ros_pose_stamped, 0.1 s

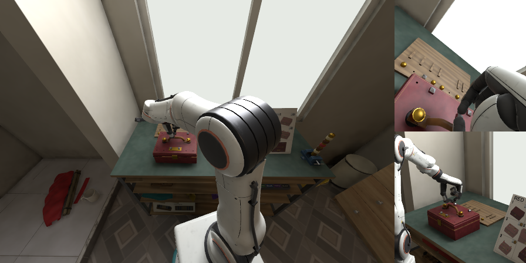R 619 84 154, -4 -14 -99, 89 -46 3, 0, tips 25 51 155, 26 81 157, 9 64 89, -14 60 80, -31 59 73. Base. Camera 21 132 709, 70 -22 -67, -30 -95 0
pose: {position: {x: 0.6190, y: 0.0839, z: 0.1543}, orientation: {x: 0.854, y: 0.516, z: -0.053, w: 0.050}}
gripper: {position: 0.0000}
thumb: {thumb_x: 0.0246, thumb_y: 0.0515, thumb_z: 0.1545}
index: {index_x: 0.0260, index_y: 0.0809, index_z: 0.1570}
middle: {middle_x: 0.0091, middle_y: 0.0643, middle_z: 0.0891}
ring: {ring_x: -0.0141, ring_y: 0.0604, ring_z: 0.0796}
little: {little_x: -0.0310, little_y: 0.0592, little_z: 0.0726}
base: {forward: 0.0000, left: 0.0000, turn_left: 0.000}

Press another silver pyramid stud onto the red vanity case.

pose: {position: {x: 0.5694, y: 0.0647, z: 0.1686}, orientation: {x: 0.849, y: 0.523, z: -0.059, w: 0.050}}
gripper: {position: 0.0001}
thumb: {thumb_x: 0.0252, thumb_y: 0.0565, thumb_z: 0.1525}
index: {index_x: 0.0264, index_y: 0.0764, index_z: 0.1540}
middle: {middle_x: 0.0091, middle_y: 0.0644, middle_z: 0.0890}
ring: {ring_x: -0.0143, ring_y: 0.0607, ring_z: 0.0790}
little: {little_x: -0.0302, little_y: 0.0587, little_z: 0.0730}
